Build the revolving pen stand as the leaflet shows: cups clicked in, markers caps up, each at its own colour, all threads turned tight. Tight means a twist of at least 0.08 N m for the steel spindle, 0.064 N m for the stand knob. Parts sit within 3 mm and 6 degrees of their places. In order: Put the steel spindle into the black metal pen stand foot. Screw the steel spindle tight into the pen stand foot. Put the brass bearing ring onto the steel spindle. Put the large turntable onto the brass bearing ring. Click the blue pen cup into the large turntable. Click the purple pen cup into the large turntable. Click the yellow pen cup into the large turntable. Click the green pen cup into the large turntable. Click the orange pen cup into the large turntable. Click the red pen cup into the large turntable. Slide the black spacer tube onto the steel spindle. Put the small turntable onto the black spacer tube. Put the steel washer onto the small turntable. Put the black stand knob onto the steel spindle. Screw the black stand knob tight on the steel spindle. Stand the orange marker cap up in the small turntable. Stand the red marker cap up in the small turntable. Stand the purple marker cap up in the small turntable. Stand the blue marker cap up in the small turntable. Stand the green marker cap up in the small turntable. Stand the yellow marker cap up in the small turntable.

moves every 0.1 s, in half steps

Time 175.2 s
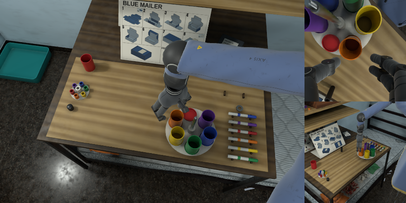C564 R515722351500600501411501455067t500455677i515544678m485544678e605594301

R407490567500520500500e415498572
R405494569500522500500e413508571
R405494569500524500500e415510564
R405496567500524500500e410508561
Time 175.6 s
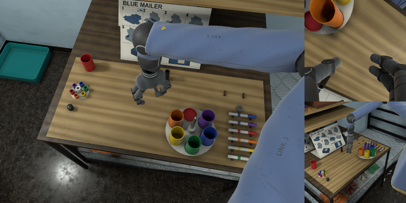C564 R495721366500600500404500471067t500455677i515544678m485544678e585594316

R401496570502524502500e406512557
R403498569502522502500e404516553
R403498569502522500500e401516549
R401494570502524500500e397518546
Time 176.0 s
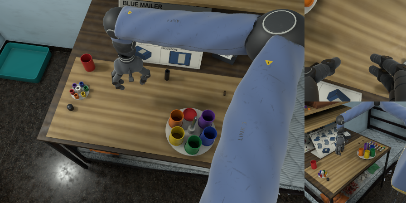C564 R473721382500600500401500489067t500455677i515544678m485544678e562595329

R401496570502524500500e395524542
R403496569502522502500e394522536
R403496569502522502500e388522532
R405496569502524500500e386522527
